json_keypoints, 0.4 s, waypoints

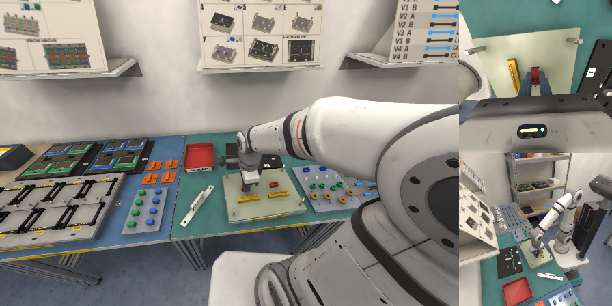R 351 113 56, 0 0 -100, 98 21 0, 15. Base. Camera 6 155 549, 73 4 -68, 6 -100 0
{"arm": {"points": [350.4, 113.2, 175.9, 333.5, 109.0, 55.9, 367.6, 116.3, 55.9]}, "base": [0.0, 0.0, 0.000]}

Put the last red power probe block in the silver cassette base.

{"arm": {"points": [350.7, 112.8, 166.5, 341.2, 110.2, 46.5, 360.8, 114.4, 46.6]}}
